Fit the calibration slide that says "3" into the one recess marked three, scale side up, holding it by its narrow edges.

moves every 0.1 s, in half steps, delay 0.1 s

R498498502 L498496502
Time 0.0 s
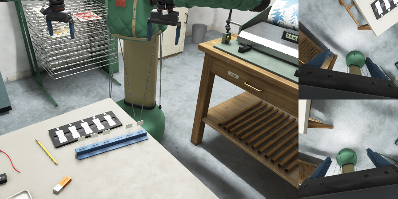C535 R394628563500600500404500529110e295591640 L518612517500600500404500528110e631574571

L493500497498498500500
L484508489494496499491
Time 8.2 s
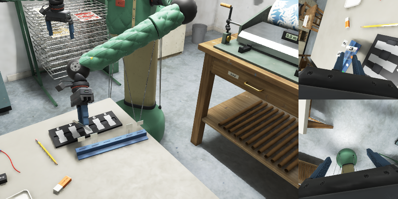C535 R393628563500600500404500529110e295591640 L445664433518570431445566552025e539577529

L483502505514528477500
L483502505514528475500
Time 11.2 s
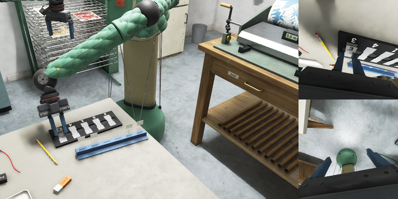C535 R393628563500600500404500529110e295591640 L420680438529582451585501552025e501584533

L504504501502500500500
L504506499
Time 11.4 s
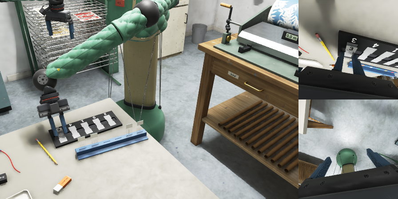C535 R393628563500600500404500529110e295591640 L420680438530582451585500552025e501584533

L504506501
L502504502
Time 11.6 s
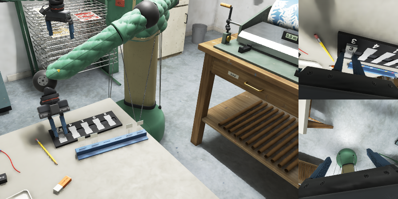C535 R393628563500600500404500529110e295591640 L420681438530582452585500552025e500585533

L502502502
hold
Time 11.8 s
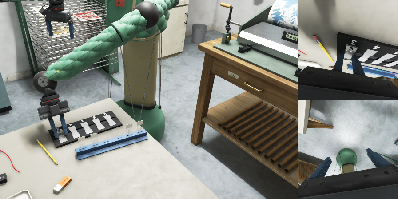C535 R393628563500600500404500529110e295591640 L420682438530582452585500552025e500586533

L502498502
hold
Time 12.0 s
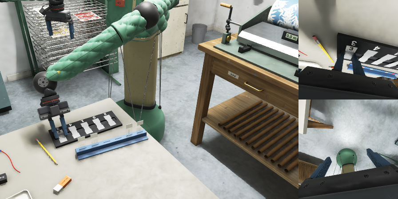C535 R393628563500600500404500529110e295591640 L420683438530582452585500552025e500586533

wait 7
L501496504500500500510
L501496504500500500506
hold
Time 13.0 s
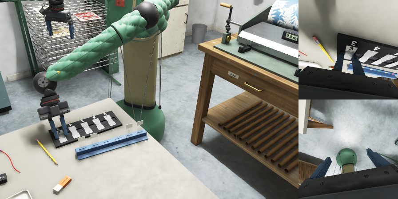C535 R393628563500600500404500529110e295591640 L420683438530582452585500553025e500586533

hold
L504490501
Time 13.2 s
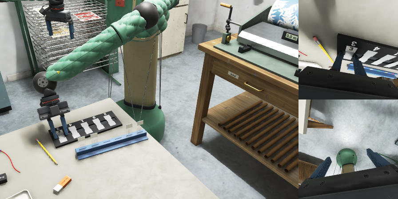C535 R393628563500600500404500529110e295591640 L420682438530582452585499553031e500586533

L504478501
L503458504
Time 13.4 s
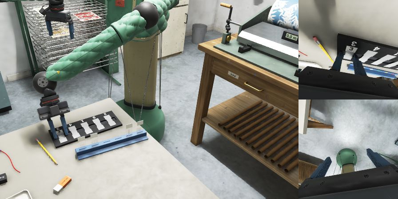C535 R393628563500600500404500529110e295591640 L420682438530582452585499553031e500586533

L498434509e487484505
L496414511e487466507
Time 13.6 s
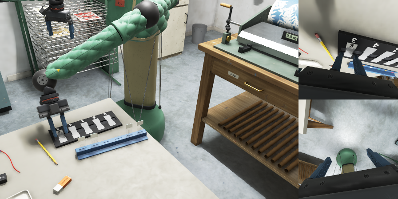C535 R393628563500600500404500529110e295591640 L420680438530582452585499553031e501584533

L494400513e489462506
L496410513e489472506
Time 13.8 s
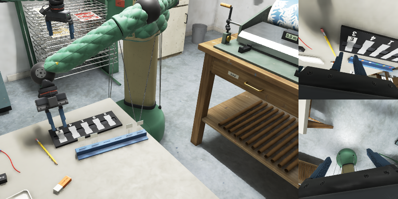C535 R393628563500600500404500529110e295591640 L419671439530582452585500552031e502578533

L498432511
L499458506
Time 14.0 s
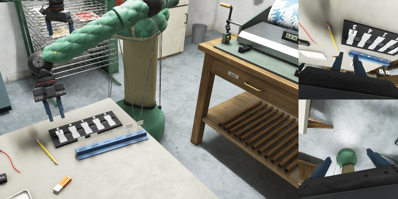C535 R393628564500600500404500529110e295591640 L418663440530582452585500552031e503572533

L501482504
hold
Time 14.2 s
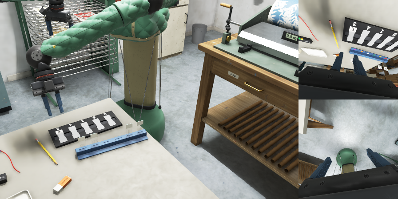C535 R393628564500600500404500529110e295591640 L418656441530582452585500552031e504570534

hold
hold
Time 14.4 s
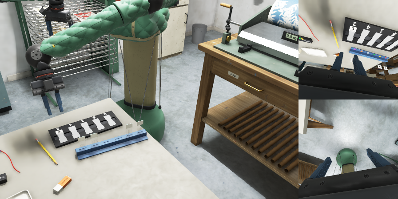C535 R393628563500600500404500529110e295591640 L418656441530583452585499552031e504570534

hold
hold
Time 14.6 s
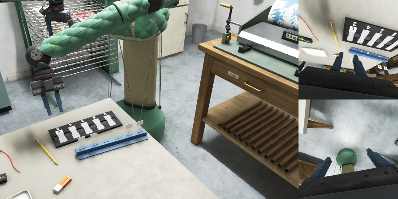C535 R393628563500600500404500529110e295591640 L418656441530582452585499553031e504570534

hold
hold
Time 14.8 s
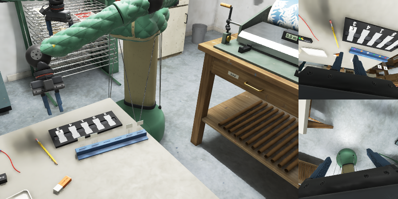C535 R393628563500600500404500529110e295591640 L418656441530582452585499553031e504570534

hold
hold
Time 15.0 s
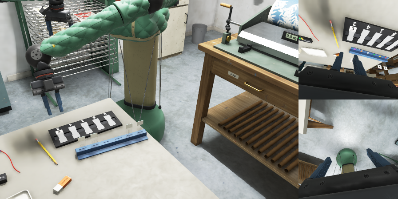C535 R393628563500600500404500529110e295591640 L418656441530582452585499553031e504570534

hold
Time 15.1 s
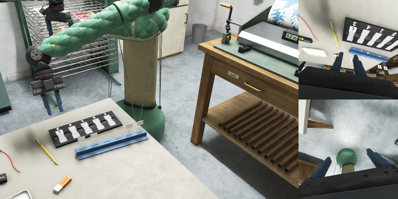C535 R393628563500600500404500529110e295591640 L418656441530582452585499553031e504570534

hold
hold
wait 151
done
